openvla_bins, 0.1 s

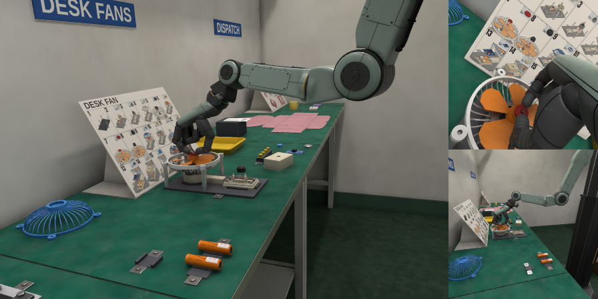R -91 15 1026, 1 97 25, -92 -9 37, 7, tips 22 37 128, 24 73 131, 8 54 78, -13 50 69. Base. Camera 1156, -6 -97 -25

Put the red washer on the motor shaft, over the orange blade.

128 128 128 128 128 128 0 128 128 128 128 128 128 128 128 128 128 128 128 128 128 128
